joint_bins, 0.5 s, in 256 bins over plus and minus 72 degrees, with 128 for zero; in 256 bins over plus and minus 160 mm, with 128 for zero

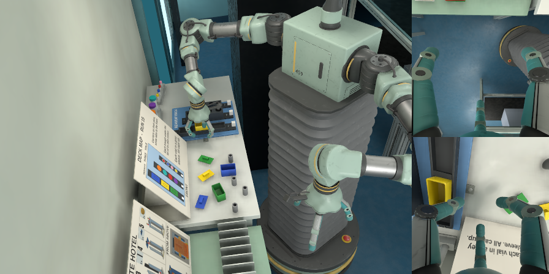R joints 82 60 -110 118 97 -83 42, 387 -318 85, -2 -3 -100, 73 68 -4, 63, tips 0 -40 147, 34 19 146, -34 20 146. L joints 84 65 -75 105 -133 124 -93, 456 382 270, 0 0 -100, 0 -100 0, 142, tips 0 82 147, 71 -41 147, -71 -41 147. Torso joints 510. Base. Camera 962 723 1136, -36 -64 -67, -81 57 -11

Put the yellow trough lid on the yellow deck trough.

129 97 129 109 134 130 186 112 128 128 128 128 128 128 128 128 128 128 128 128 128 128 128 128 255 128 128 128 128 128 128 128 128 128 128 128 128 128
